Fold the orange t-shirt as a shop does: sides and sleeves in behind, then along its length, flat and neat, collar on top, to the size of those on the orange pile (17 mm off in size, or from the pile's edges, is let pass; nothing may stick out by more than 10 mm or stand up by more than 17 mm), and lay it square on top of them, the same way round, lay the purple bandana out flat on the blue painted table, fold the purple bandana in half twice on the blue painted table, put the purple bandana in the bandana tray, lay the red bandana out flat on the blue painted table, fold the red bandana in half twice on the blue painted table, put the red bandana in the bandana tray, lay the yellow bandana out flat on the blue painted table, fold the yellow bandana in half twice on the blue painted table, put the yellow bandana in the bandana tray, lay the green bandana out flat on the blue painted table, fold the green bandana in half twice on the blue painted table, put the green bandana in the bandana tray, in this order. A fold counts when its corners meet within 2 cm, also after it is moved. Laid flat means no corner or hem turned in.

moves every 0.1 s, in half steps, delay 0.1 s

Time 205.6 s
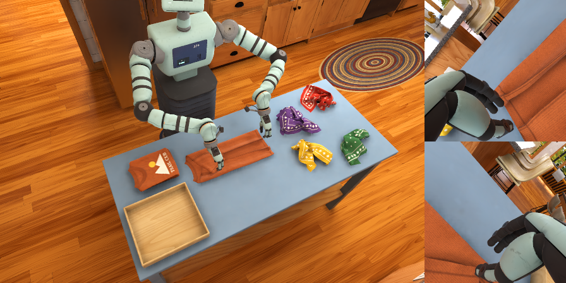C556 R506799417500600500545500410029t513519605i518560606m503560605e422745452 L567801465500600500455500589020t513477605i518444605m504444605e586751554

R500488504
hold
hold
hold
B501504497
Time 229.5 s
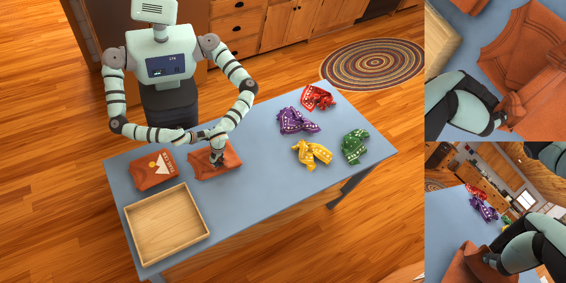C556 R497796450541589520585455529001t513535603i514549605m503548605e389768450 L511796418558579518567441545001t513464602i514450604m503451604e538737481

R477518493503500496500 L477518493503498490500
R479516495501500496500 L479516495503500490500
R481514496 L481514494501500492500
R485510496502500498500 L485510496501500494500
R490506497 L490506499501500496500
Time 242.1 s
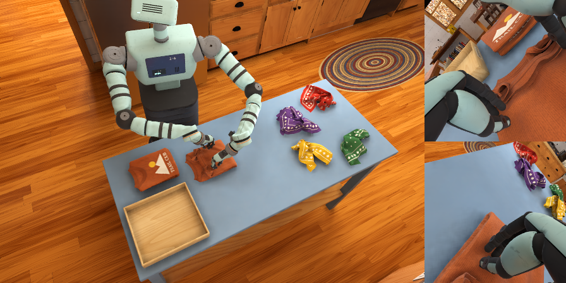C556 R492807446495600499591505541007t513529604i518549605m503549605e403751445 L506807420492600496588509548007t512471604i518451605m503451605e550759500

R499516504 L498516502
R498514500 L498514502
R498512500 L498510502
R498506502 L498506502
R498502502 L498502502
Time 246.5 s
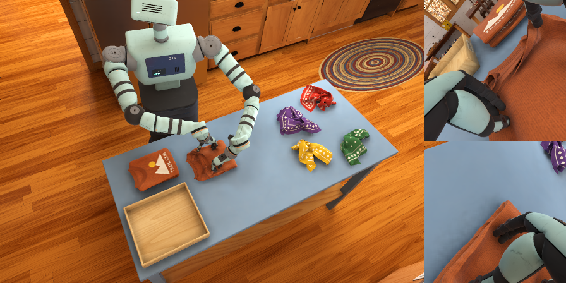C556 R491810445471595486586532539069t513499605i518581606m503579605e414745447 L506814420495600498588505548007t512470604i518451605m503451605e547762500

R496490500491500521500i500499500
R496490500492500515500
R494492501495500511500
R492496499
R492498499 Lt501501501m501500500
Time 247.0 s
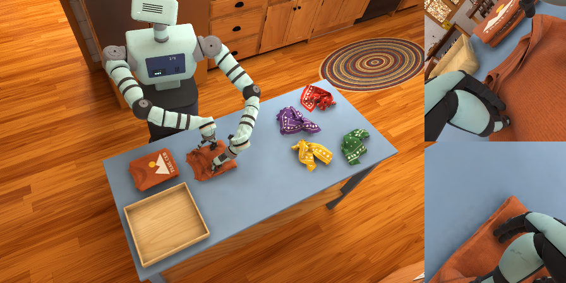C556 R490808445455587479579550536070t513498605i518581605m503580605e422740451 L507814420495600498588506548006t513470604i518451605m503451605e547762500

R492498499
R492498499
R492496497
R490496497 Li501500500
R490498497
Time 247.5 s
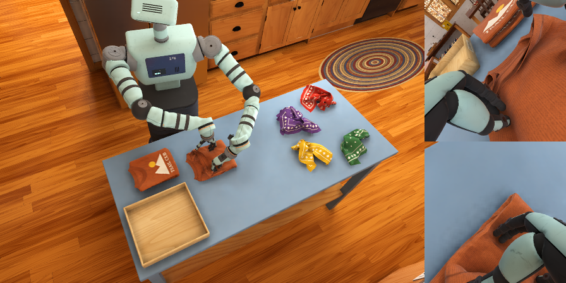C556 R489808444455587479579550536070t513498605i518581605m503580605e421740450 L507814420495600498588506548006t513470605i518451605m504451605e547762500

R490498499 Lt500502500m499500500
R492498499
R494498499
Li499500500
R494496501
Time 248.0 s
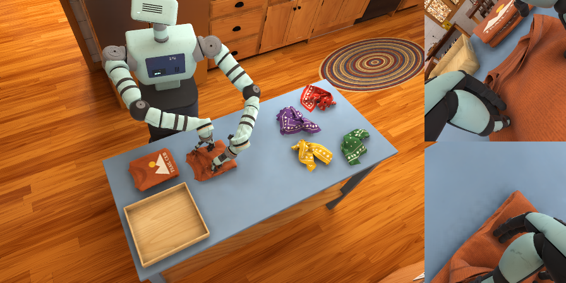C556 R487808443455587479579550536070t513498605i518581605m503580605e419740449 L507814420495600498588505548007t513470605i518451605m503451605e547762500

hold
hold
hold
Li500500499
R498498502498500500500m501501500
hold
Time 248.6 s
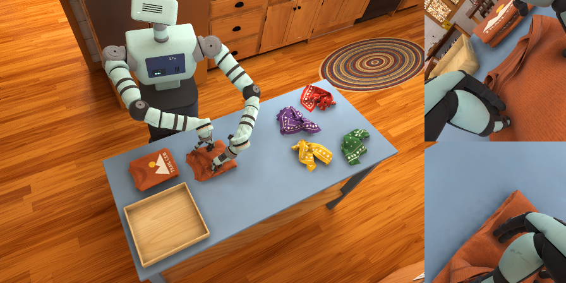C556 R487808443455587479579550536070t513498605i518581605m503580605e419740448 L507814420495600498588505548007t513471605i518451605m503451605e547762500

R496496500 Lm500501500
R494496499
R490494497m499499500 Li500500501
R485492496
R483492494
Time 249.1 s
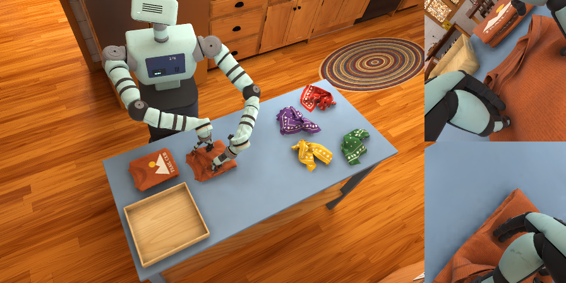C556 R486807442455586478579550536070t513498605i518581605m504581605e418740448 L507814420495600498588506548007t513471605i518451605m503451605e547762500

R481494492 Lm501500500
R479494493
R479494493 Lm500499500
R481496492
R479496491
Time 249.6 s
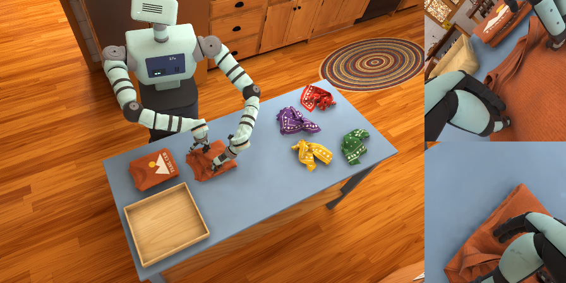C556 R481806440455587478579550536070t513498605i518581605m503581605e413739445 L506814420495600498588506548007t513471605i518451605m504451605e547762500

R477496491 Li501500500
R476496489
R476496489
R477496491
R477496491 Lm500499501
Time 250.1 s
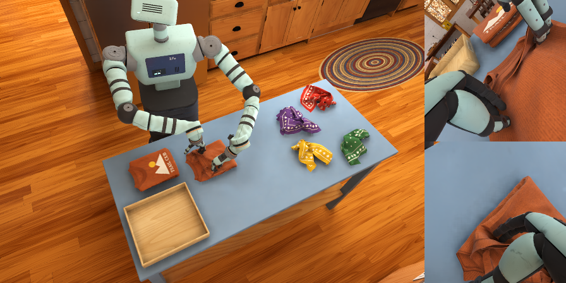C556 R475806437455587478579550536070t513498605i518581605m503580605e408739443 L507814420495600498588506548007t513471605i518451605m503451605e547762500

R479496493
R479498493 Li499499500
R481498492
R481498492
R481500492
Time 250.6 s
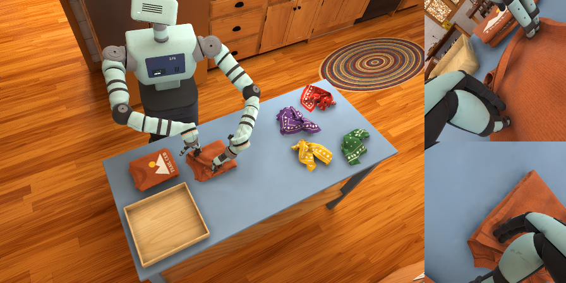C556 R470806434455587478579550536070t513498605i518581605m503580605e403738441 L507814420495600498588506548007t513471605i518451605m503451606e547762500

R481500492
R481500494e490496497 Lt501501500
R483502494
R483502494
R485502496 Lm500500499
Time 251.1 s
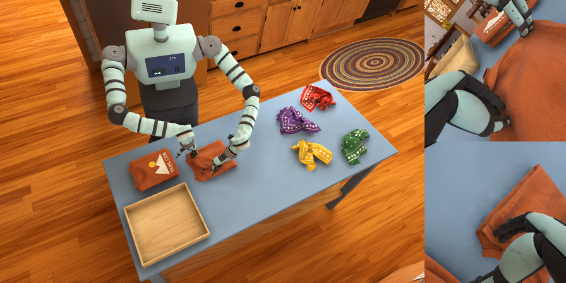C556 R465807432455587478579550536070t513498605i518581605m503580605e399738440 L507814420495600498588505548007t513470604i517450605m503450606e547761500

R487502496
R490500497 Lt500501500i501500500
R492498499
R494498499
Lm500499500
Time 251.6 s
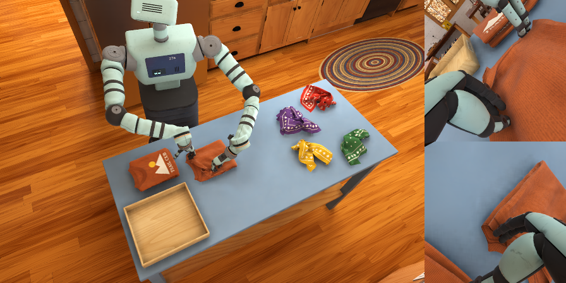C556 R463808431455586478579550536070t513498605i518581605m503580605e396738440 L506814420495600498588505548007t513471604i518451605m503451605e547762500

Lt500496499i499503499m500501500
Lt501492497i499505498m500502499
Lt501491497i499506498
hold
hold
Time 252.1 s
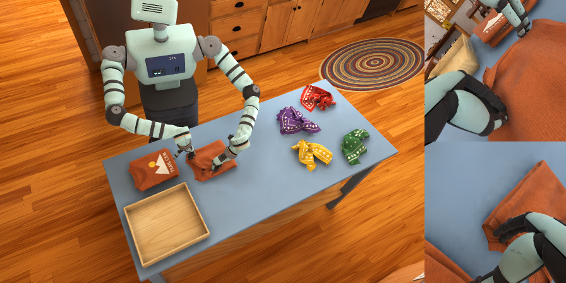C556 R463808430455586478579550536070t513498605i518581605m503580605e396738440 L507814420495600498588505548000t514464602i517455604m503452604e547762500

Lm500501500
R498496502 Lt500500501i500501500m500499501
R500494504 L496496502t499512503i500489502m500488502
R500490504 L496494500498500500500t499530504i500477503m500477503
R502486504 L494494499498500502500t500537502i500466501m500473501
R505486505 L492494499499500504500t500534499i500469499m500477500
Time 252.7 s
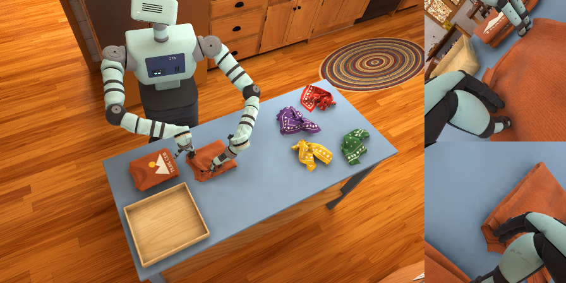C556 R463807431455586478579550536070t513498605i518581605m503580605e396738440 L506814420495600497588506548026t512478606i517442606m503438606e547762500

R505488505 L494494499497500504500t501527496i500476496m500479497
R505492505 L494492501495502507500t500518496i500492499m500491499
R507496505 L494490501493502511500t500512496i500501500m500497499
R507502507 L496488500490500515500t500506498m500502500
R509506507 L498488500489498522500t500498500
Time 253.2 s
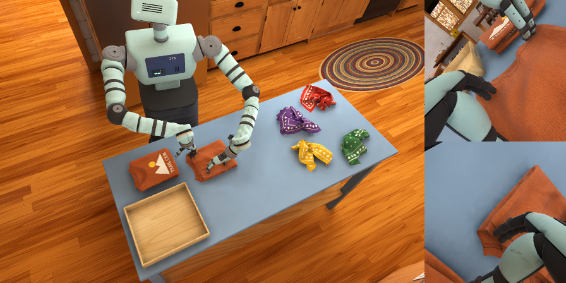C556 R465805432455586478579550536070t513498605i518581605m503580605e398737440 L505812419488599494588513547081t513511602i517416605m503417605e547763501

R509508507 L498486502487500524500t500491502
R509510507 L498486502485500524500t500490503
R507508507 L498488500487500524500
R503506506 L498490500490500519500
R500502504 L496492499494500513500
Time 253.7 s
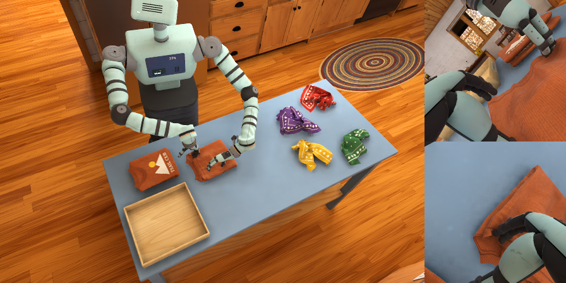C556 R468808433455586478579550536070t513498605i518581605m503580605e401739441 L504809418466592481581539544072t513504604i517419605m503419605e546770506

R498500502 L494494499495500509500
L492494499497500504500
Rm501501500 L492494499499500504500
L492494499499500504500
L492496499498500502500
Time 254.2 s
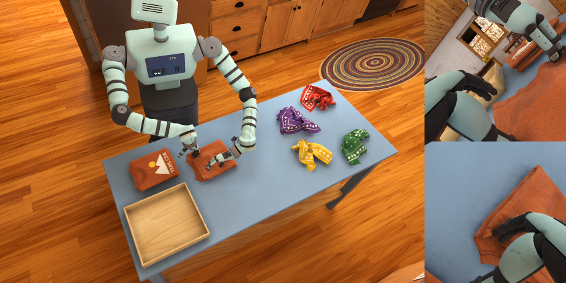C556 R468809434455586478579550536069t513498605i518580605m503580605e401739441 L503808418459589478578546542071t513503605i517419605m503419605e545772507

L494496499498500502500
Rm500501500 L494494497498500502500
L492494497498500502500
L492494499
L492496501498500502500
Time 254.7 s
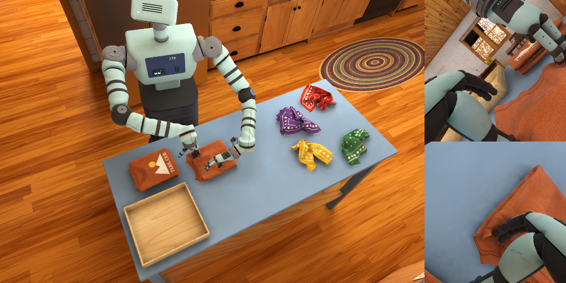C556 R468809434455586478579550536070t513498605i518580605m504580605e401739441 L501808417457587477577549541071t513503605i517419605m503419605e543773506

L494496501
Rm499501500 L496496500
L496496500
L496496500
hold
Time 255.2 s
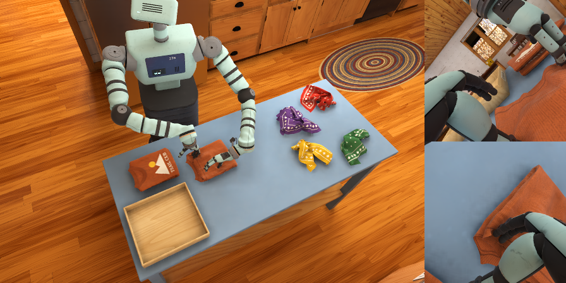C556 R468809434455586478579550536070t513498605i518580605m503580605e401739441 L500807416456587476576550541071t513503605i517419605m503419605e543773506

hold
R498492502t500501500i500498501m500499500 L498492502t500498500i500503500m500502500
R498488502i500499500m501500500 L498488502t500495500i500505500m500506500
R498482500t500508501i500494501m500497500 L498480502
R498476500t500502500i500499500m500498500 L500474502m500502500
R498472502t500502500m500499500 L500472504t500489500i500508500m500504500
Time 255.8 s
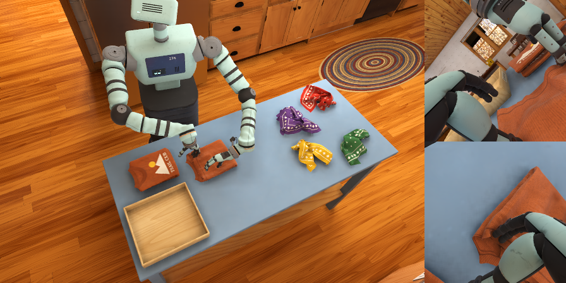C556 R468807434455587478579550536067t513500605i518578606m503580605e401738441 L500805416456587476576550541063t513499605i517423605m503423605e544773506

R498470502t500512500i500493500m500496500 L500472504t499499500i500501500m500501500
R498474502t500500499i500500499m500498500 L502474504
R498478502t500503500i500499500m500498500 L500478504
R496480500500502500500t500495500 L501482506500498500500
R496484500500504498500t500497500 L503484508500496500500t500501500
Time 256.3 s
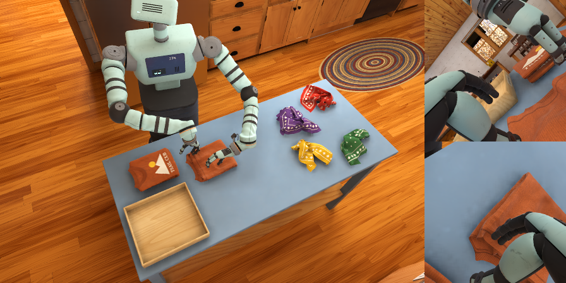C556 R469801434455586478579550536057t513506605i518575605m503576605e401734440 L501799417456587476577550541058t513496605i517425605m503425605e546770507

R496486502500506496500 L503486510502494500500
R496484502500508496500 L501486512504492498500
R496484502499512494500 L504486516506488497500
R496486502499514492500 L504486520506486497500
R496486502499516492500 L503486522506484497500e527480523
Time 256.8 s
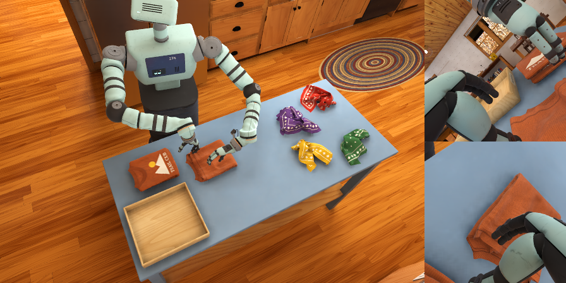C556 R468797434456588481583548530060t513503605i518576606m503576605e398732439 L503796419459588476574547548059t512497605i517425605m503425605e550768511

R494486503499518490500 L503486524508482497500e529476525
R494486503499522488500 L505486526507480495500
R494486503499522488500 L503486526509478495500
R494486503499524488500 L503488528509476495500
R494486503499524488500 L506488530509476495500
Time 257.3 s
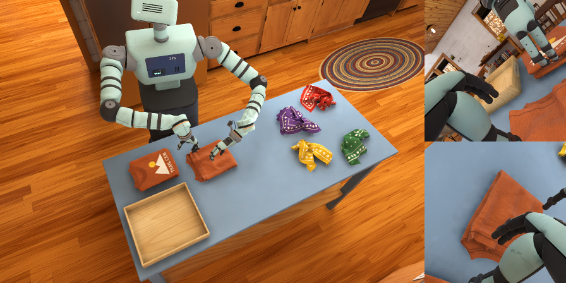C556 R468794434462592487591539513060t513503605i518576606m503576605e392730438 L505793425467591475565541564059t512497605i517425605m503425605e559762519

R494486503498526486500 L504488532511476495500
R494486503498528486500 L504488532511474495500
R494488503498528486500 L504488532511472495500
R494488503498526486500 L504488532511472495500
R494490503498526486500 L504488532511472495500
